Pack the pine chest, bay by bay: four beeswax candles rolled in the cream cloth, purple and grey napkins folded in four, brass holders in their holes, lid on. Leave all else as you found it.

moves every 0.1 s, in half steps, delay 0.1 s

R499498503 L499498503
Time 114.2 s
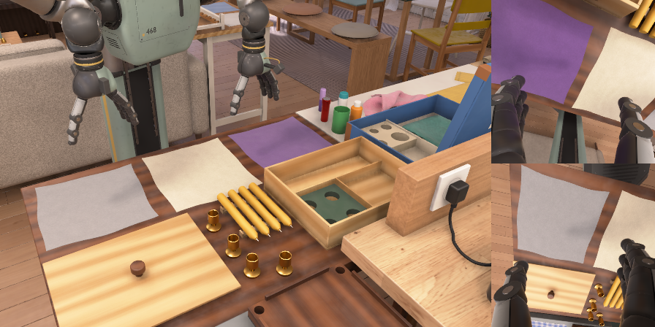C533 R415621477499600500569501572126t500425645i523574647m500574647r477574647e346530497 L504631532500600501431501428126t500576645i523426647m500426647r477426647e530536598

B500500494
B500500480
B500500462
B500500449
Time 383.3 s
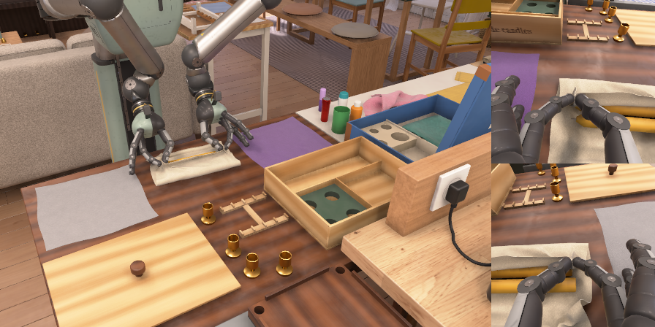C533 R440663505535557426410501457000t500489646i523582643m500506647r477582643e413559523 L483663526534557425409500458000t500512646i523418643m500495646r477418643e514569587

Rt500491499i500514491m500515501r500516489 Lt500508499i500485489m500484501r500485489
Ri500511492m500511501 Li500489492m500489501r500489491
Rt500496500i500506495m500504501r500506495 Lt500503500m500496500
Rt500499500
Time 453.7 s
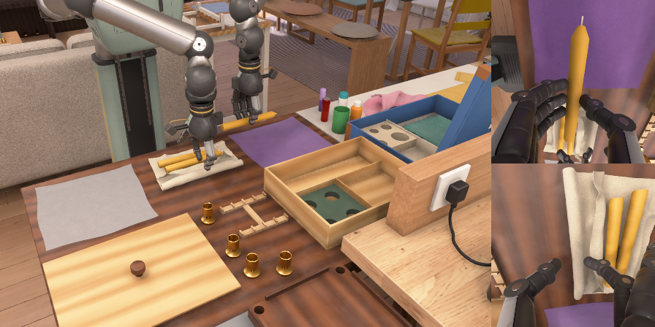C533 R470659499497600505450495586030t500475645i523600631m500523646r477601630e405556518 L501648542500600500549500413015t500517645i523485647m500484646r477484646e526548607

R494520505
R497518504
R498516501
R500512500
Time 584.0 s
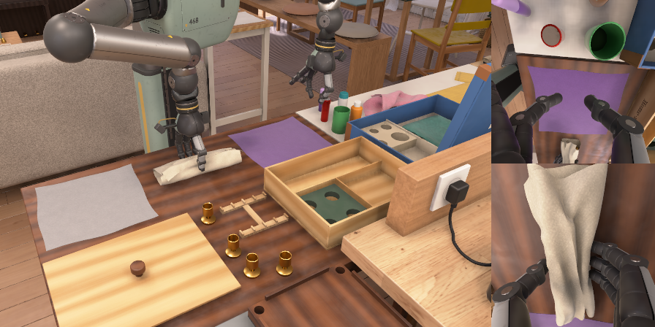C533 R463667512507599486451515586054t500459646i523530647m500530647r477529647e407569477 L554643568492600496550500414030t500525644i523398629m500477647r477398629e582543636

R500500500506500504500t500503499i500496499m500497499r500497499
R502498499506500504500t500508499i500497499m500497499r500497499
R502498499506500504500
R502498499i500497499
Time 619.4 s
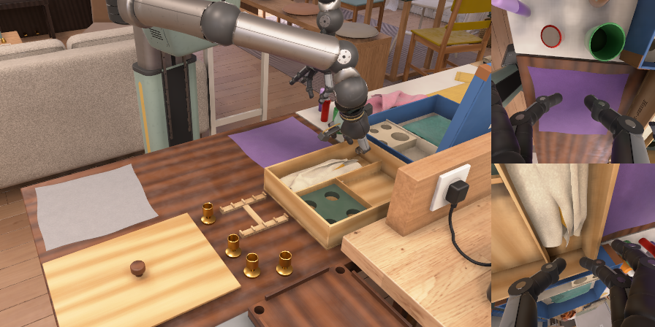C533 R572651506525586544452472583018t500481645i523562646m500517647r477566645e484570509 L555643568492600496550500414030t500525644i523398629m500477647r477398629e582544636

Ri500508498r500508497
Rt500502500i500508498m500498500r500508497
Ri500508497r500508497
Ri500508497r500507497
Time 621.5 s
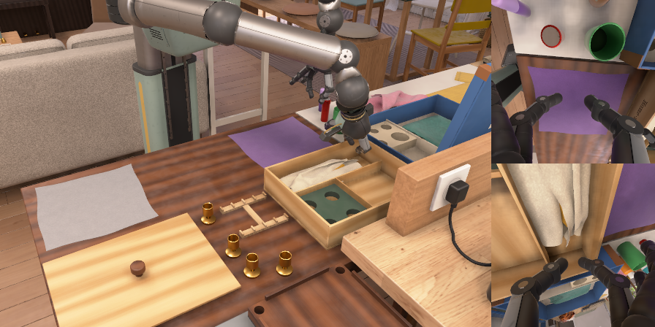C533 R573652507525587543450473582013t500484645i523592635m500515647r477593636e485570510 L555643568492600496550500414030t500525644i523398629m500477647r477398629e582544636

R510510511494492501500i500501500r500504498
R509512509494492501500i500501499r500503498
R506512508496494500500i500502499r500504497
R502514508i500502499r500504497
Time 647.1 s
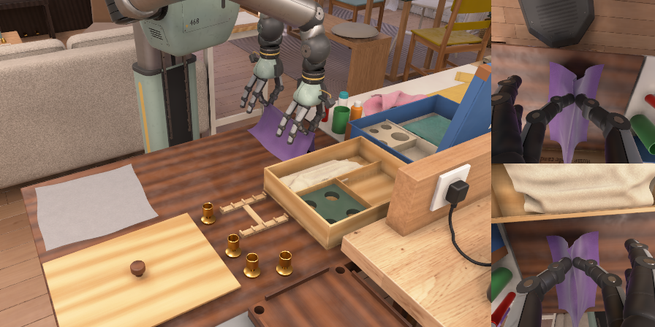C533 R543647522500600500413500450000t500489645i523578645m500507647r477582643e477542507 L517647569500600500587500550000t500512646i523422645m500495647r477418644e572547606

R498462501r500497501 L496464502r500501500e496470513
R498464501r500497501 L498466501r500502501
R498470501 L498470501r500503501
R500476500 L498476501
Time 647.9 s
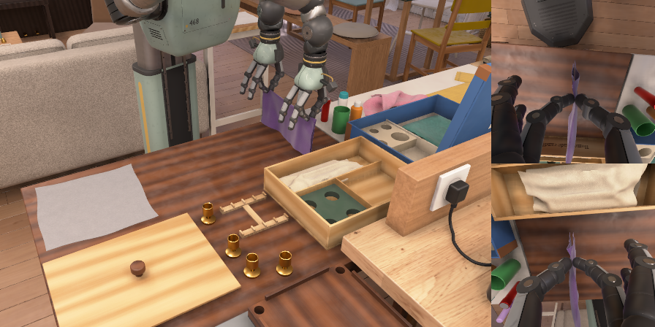C533 R543637522500600500413500450000t500489645i523578645m500507647r477578645e474536509 L517637569500600500587500550000t500512645i523422645m500495647r477423645e570536610

L498498501
hold
hold
hold
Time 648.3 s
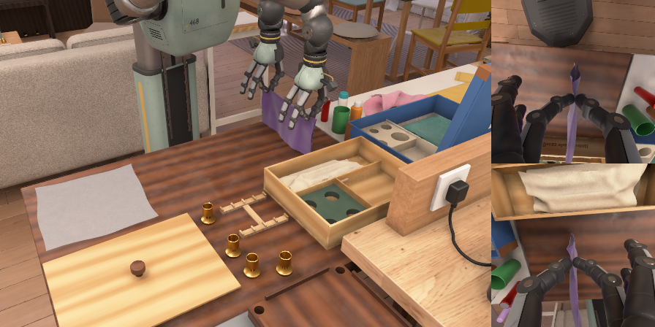C533 R543636522500600500413500450000t500489645i523578645m500507647r477578645e474536509 L517636569500600501587500550000t500512645i523422645m500495647r477423645e570536610

hold
hold
hold
hold
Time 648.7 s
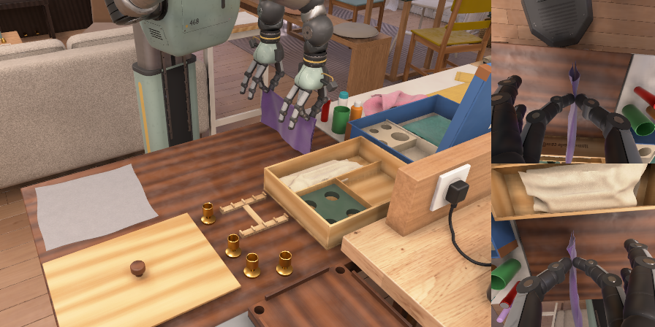C533 R543636522500600500413500450000t500489645i523578645m500507647r477578645e474536509 L517636569500600501587500550000t500512645i523422645m500495647r477423645e570536610

hold
hold
hold
hold
R496500500 L496500500
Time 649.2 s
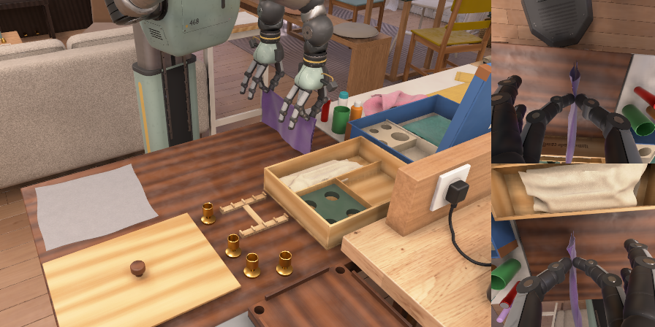C533 R543636522500600500413500450000t500489645i523578645m500507647r477578645e474536509 L517636569500600501587500550000t500512645i523422645m500495647r477423645e570536610

R492504497 L493504499
R488508495 L489508496
R483512493 L483512493
R480514492 L480516492
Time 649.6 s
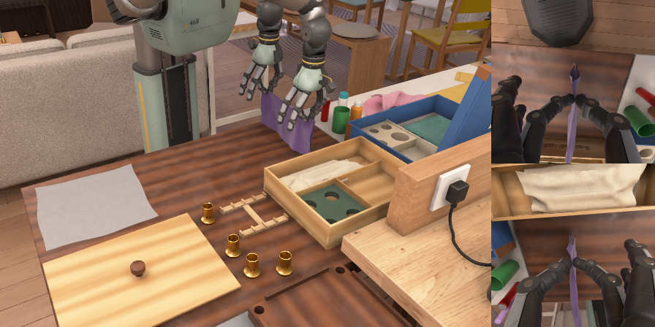C533 R542638522500600500413500450000t500489645i523578645m500507647r477578645e474536508 L516637568500600501587500550000t500512645i523422645m500495647r477423645e569537608

R478518489 L479518490
R478520489 L478518489
R477520489 L477520489
R477518489 L477520489
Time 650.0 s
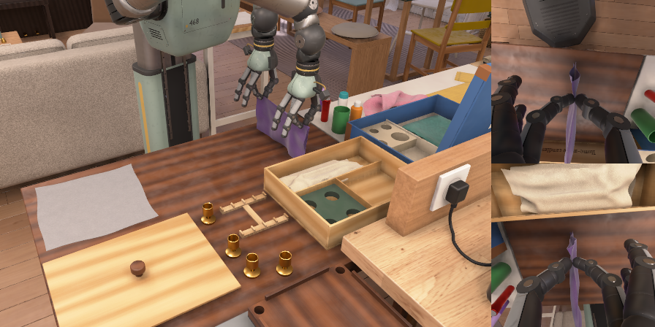C533 R538642519500600500413500450000t500489645i523578645m500507647r477578645e471538504 L512642566500600501587499550000t500512645i523422645m500495647r477423645e567540602

R477518489 L477520489
R477518489 L477518489
R477520489 L477520489
R478520489 L477520489
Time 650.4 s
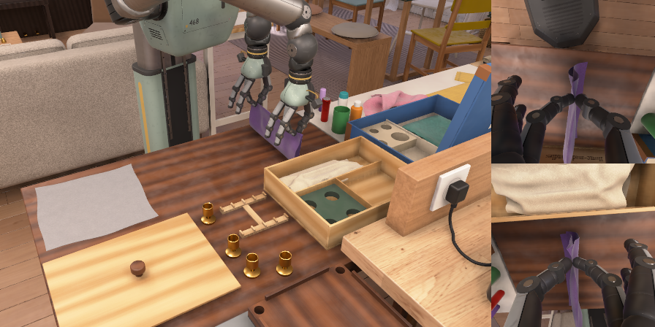C533 R533646517500600500414500450000t500489645i523578645m500507647r477578645e468540501 L507646563500600501587499550000t500512645i523422645m500495647r477423645e564543596

R478520489 L477520489
R477520489 L478520491e484510477
R478518491 L478520491
R479518490 L479520490
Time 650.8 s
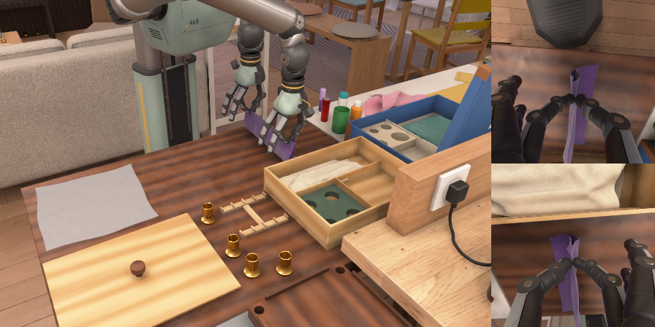C533 R528651514500600500413500450000t500489645i523578645m500507647r477578645e465542497 L502651560500600501587499550000t500512645i523422645m500495647r477423645e560546590

R479520490 L479520490
R479522490 L479520490
R478520491 L478520491
R479518490 L478520491
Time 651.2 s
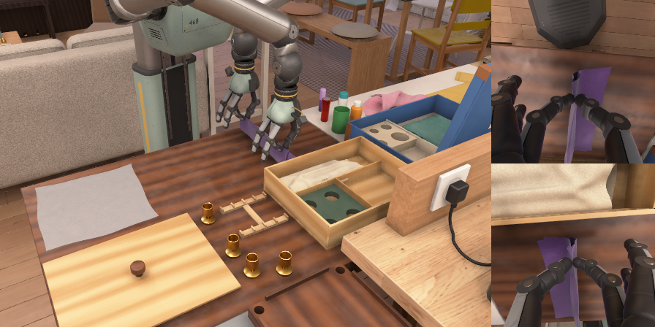C533 R524656511500600500414500450000t500489645i523578645m500507647r477578645e463544495 L498656558500600501587499550000t500512645i523422645m500495647r477423645e556550585

R479520490 L478520491
R477520489 L478520489
R477518489 L478518489
R479518490e485526483 L478518491
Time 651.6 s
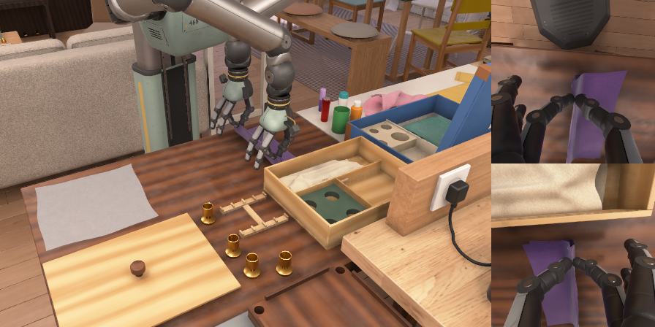C533 R519660509500600500413500450000t500489645i523578645m500507647r477578645e460547492 L493660555500600501587499550000t500512645i523422645m500495647r477423645e552554580

R479518490e482528482 L478518491
R478518489 L478518489
R478514489 L478516491
R478512491 L478512491
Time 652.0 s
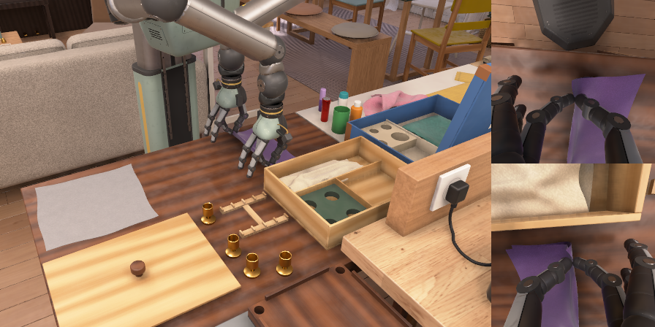C533 R515665506500600500414500450000t500489645i523578645m500507647r477578645e456551488 L488665552500600501587499550000t500512645i523422645m500495647r477423645e547557576

R483508493 L483508493
R488504495 L488506495
R493502499 L493502499
R496500500 L496500502
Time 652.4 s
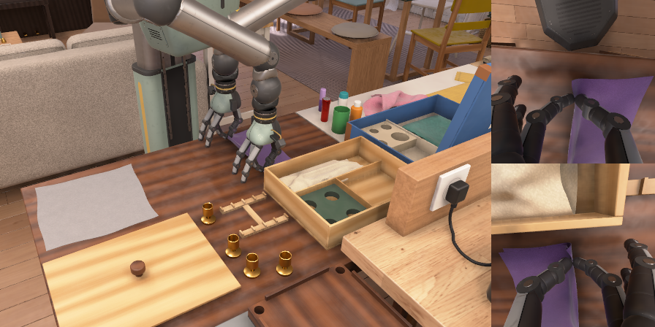C533 R511667504500600500414500450000t500489645i523578645m500507647r477578645e453552487 L485667550500600501587499550000t500512645i523422645m500495647r477423645e544560573

hold
hold
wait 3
R502498504 L502498504
hold
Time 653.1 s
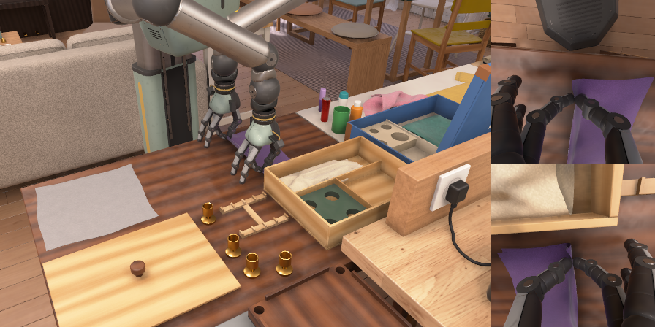C533 R510667503500600500414500450000t500489645i523578645m500507647r477578645e452552486 L484667550500600501587499550000t500512645i523422645m500495647r477423645e543560573

hold
L500500504
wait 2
Rm500479489 Lm500521489r500499500
Rt500506497i500507496m500490494r500506497 L499498503t500494496i500494497m500510494r500493497
Rt500489500i500517490m500510499r500517491 L498498501t500510499i500486492m500488499r500486492
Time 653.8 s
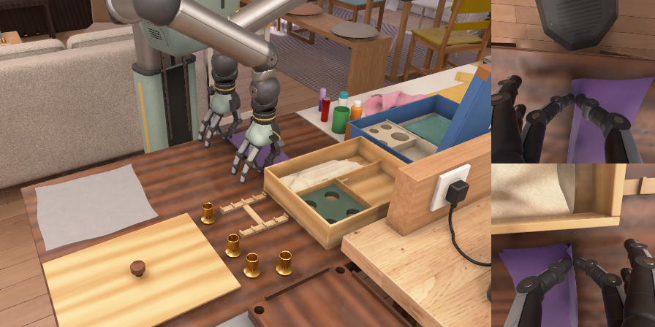C533 R510667504500600500414500450000t500489645i523578645m500507647r477578645e453552487 L484667550500600500587499550000t500512645i523422645m500495647r477422645e544560573

Rt500478500i500517490m500525500r500520488 Lt500521500i500482490m500474500r500482490
Rt500475500i500513491m500528500r500516489 Lt500524500i500483489m500470500r500484489
R499498503t500482500i500512491m500520501r500511492 Lt500518500i500487490m500479500r500486490
Ri500509493m500509500 Lt500509500i500492493
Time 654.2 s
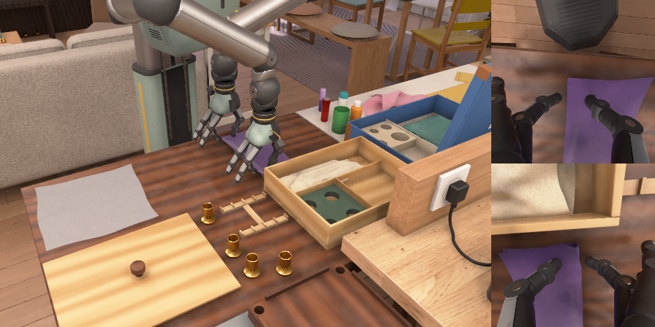C533 R510667503500600500414500450039t500471645i523595635m500528647r477597633e452552487 L484667550500600501587499550039t500529645i523403634m500472647r477404634e543560573

Lm500497500
Lt500501500
R496498500r500501499 L496498502
R492498497 L493498499
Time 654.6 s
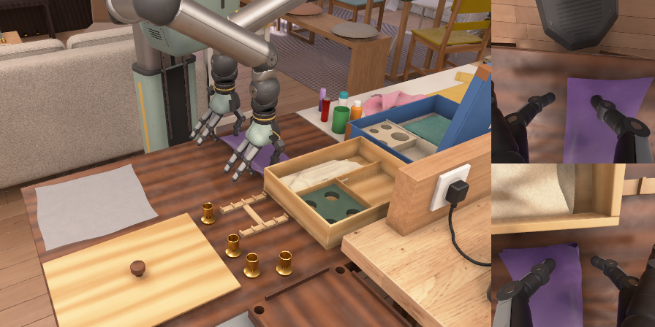C533 R510667503500600500414500450050t500465645i523603629m500533647r477602630e452552487 L484667550500600501587499550050t500535645i523398629m500467646r477397629e543560573

R487498496 L488500495
R486498494 L486500494
R486498494 L484498495
R484498495e482510491 L483498493e487496491
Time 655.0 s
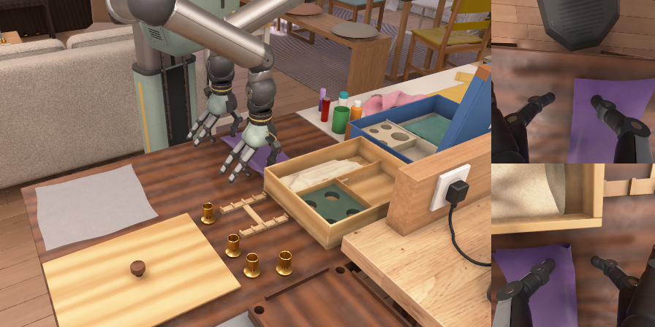C533 R508667502500600500414500450050t500465645i523603629m500533647r477602629e450552486 L481667548500600501587499550051t500535645i523397629m500467646r477397629e541561572

R484498495e478518487 L483498493
R483498493e478514489 L483498493
R483498493 L484498495
R486498494 L486500494
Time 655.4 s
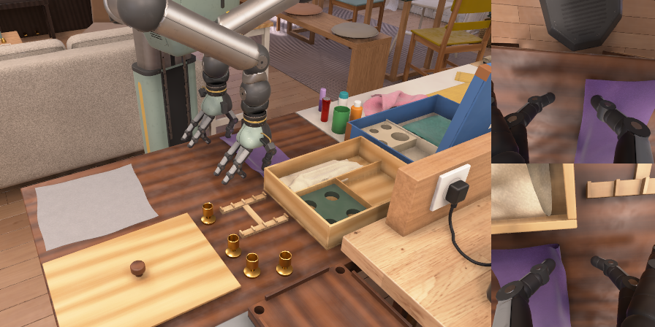C533 R504667500500600500414500450050t500465645i523603629m500533647r477602629e445554483 L478667546500600501587499550051t500535645i523397629m500466646r477397629e538560570

R489498496 L489500496
R492498497 L490498498
R495498498
L498498501
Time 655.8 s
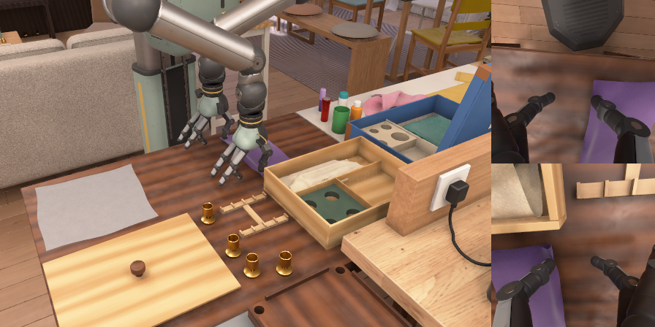C533 R502667498500600500414500450050t500465645i523603629m500533647r477602629e443554482 L475667545500600501587499550051t500535645i523397629m500466646r477397629e535561569

hold
hold
R499494503500502500500 L499494503
R499488503500504500500 L501488502498502501500
R496476502501506502500 L505478504497506499500
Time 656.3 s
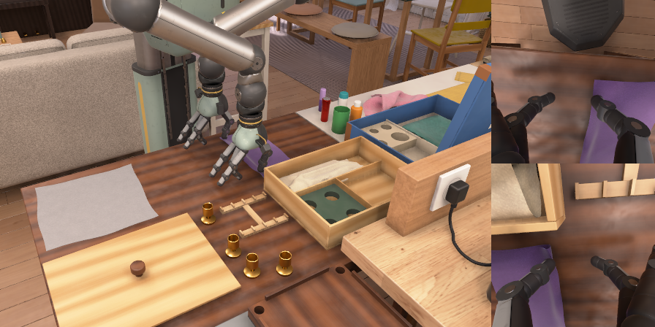C533 R501667498500600500413500450050t500465645i523603629m500533647r477602629e442554482 L475667545500600500587499550051t500535645i523397629m500466646r477397629e535560569

R494470501503510501500 L510470506496510497500
R491466500504516503500 L516466510496516497500
R487464502504520503500 L523466511496520497500
R487470505505522502500 L530470511495524498500
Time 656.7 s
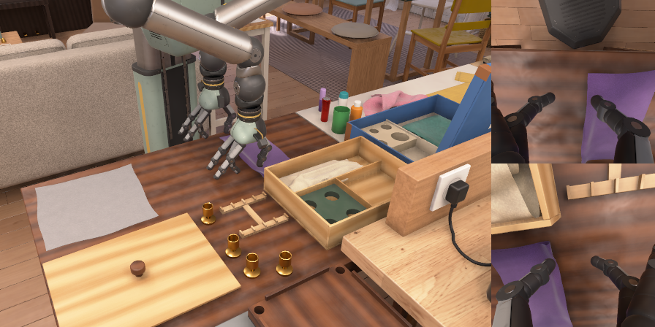C533 R500661498499600502410500457050t500465645i523603629m500533647r477602629e439551482 L477661546501600498590500543051t500535645i523397629m500466646r477397629e537556570

R486478507505524502500 L534478510496526500500
R487488509505528502500 L538488508497528499500
R488492513505530502500 L539494507497528499500
R487496514505528502500 L538496505496528500500e531484525
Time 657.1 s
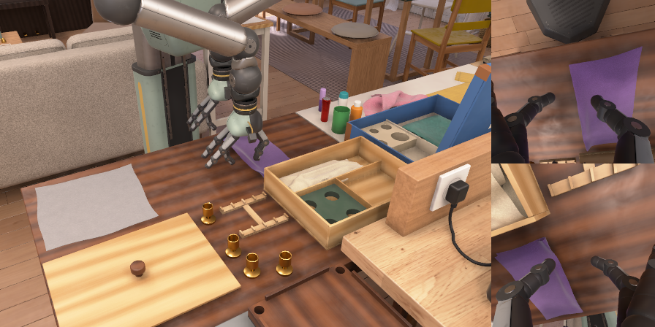C533 R497657499499600506404500472050t500465645i523603629m500533647r477602629e434550481 L484657547501600495596500528051t500535645i523397629m500466646r477397629e544551575

R488496515505528502500 L538496505495530498500
R488494520505530502500 L538494505495530498500
R490494521506530499500 L538494503496530500500
R490496521506530499500 L536496500496530500500
